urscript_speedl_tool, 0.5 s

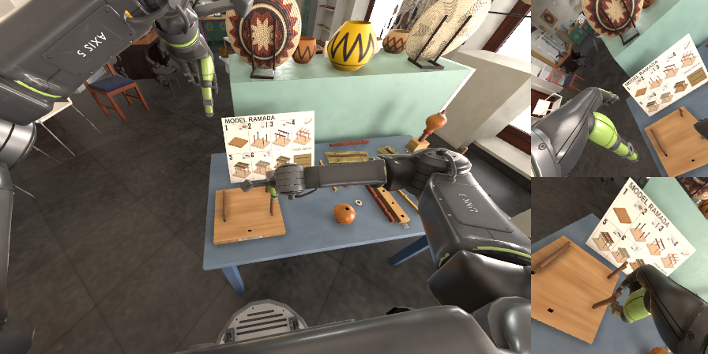R 25 500 370, 0 100 0, -16 0 99, 9, tips 15 31 124, 15 64 125, 7 45 62, -10 43 56, -21 39 53. L -129 187 417, 0 100 0, 14 0 -99, 96, tips 15 12 123, 21 -106 124, 4 -106 125, -13 -107 122, -28 -104 102. Base. Head -8 48. Camera 1422, 0 74 67, 100 0 0

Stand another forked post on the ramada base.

speedl(in_tool([0.000, -0.002, 0.012, 0.00, 0.00, 0.00]), a=5) # right
rq_move(255) # right
set_thumb([0.000, 0.000, 0.000]) # right
set_index([0.000, 0.000, 0.000]) # right
set_middle([0.000, 0.000, 0.000]) # right
set_ring([0.000, 0.000, 0.000]) # right
set_little([0.000, 0.000, 0.000]) # right
speedl(in_tool([0.000, 0.000, 0.000, 0.00, 0.00, 0.00]), a=5) # left
rq_move(0) # left
set_thumb([0.000, 0.000, 0.000]) # left
set_index([0.000, 0.000, 0.000]) # left
set_middle([0.000, 0.000, 0.000]) # left
set_ring([0.000, 0.000, 0.000]) # left
set_little([0.000, 0.000, 0.000]) # left
set_base([0.000, 0.000, 0.000])
set_head([0.00, 0.00])
